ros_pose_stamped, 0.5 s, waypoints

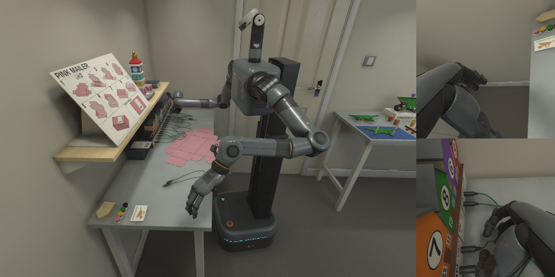R 508 -572 53, 54 -5 -84, -53 -80 -29, 10, tips 17 28 107, 26 65 109, 6 44 76, -13 40 67. L 386 525 175, 0 0 -100, -88 -47 0, 96, tips 17 13 122, 29 -106 123, 6 -107 125, -18 -107 121. Base. Camera 446 1035 743, -13 -85 -51, -99 15 0
right_pose: {position: {x: 0.5082, y: -0.5716, z: 0.0528}, orientation: {x: -0.907, y: 0.312, z: -0.277, w: 0.067}}
right_gripper: {position: 0.0099}
right_thumb: {thumb_x: 0.0172, thumb_y: 0.0278, thumb_z: 0.1074}
right_index: {index_x: 0.0256, index_y: 0.0647, index_z: 0.1087}
right_middle: {middle_x: 0.0056, middle_y: 0.0438, middle_z: 0.0756}
right_ring: {ring_x: -0.0131, ring_y: 0.0403, ring_z: 0.0669}
left_pose: {position: {x: 0.3859, y: 0.5246, z: 0.1752}, orientation: {x: -0.856, y: 0.517, z: 0.002, w: 0.000}}
left_gripper: {position: 0.0960}
left_thumb: {thumb_x: 0.0169, thumb_y: 0.0126, thumb_z: 0.1220}
left_index: {index_x: 0.0291, index_y: -0.1060, index_z: 0.1235}
left_middle: {middle_x: 0.0056, middle_y: -0.1069, middle_z: 0.1246}
left_ring: {ring_x: -0.0180, ring_y: -0.1070, ring_z: 0.1210}
base: {forward: 0.0000, left: 0.0000, turn_left: 0.000}

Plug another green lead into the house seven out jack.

right_pose: {position: {x: 0.5002, y: -0.5692, z: 0.0616}, orientation: {x: -0.907, y: 0.312, z: -0.276, w: 0.067}}
right_gripper: {position: 0.0110}
right_thumb: {thumb_x: 0.0174, thumb_y: 0.0275, thumb_z: 0.1075}
right_index: {index_x: 0.0253, index_y: 0.0649, index_z: 0.1086}
right_middle: {middle_x: 0.0056, middle_y: 0.0442, middle_z: 0.0759}
right_ring: {ring_x: -0.0133, ring_y: 0.0402, ring_z: 0.0670}
left_pose: {position: {x: 0.3854, y: 0.5246, z: 0.1751}, orientation: {x: -0.856, y: 0.517, z: 0.002, w: 0.000}}
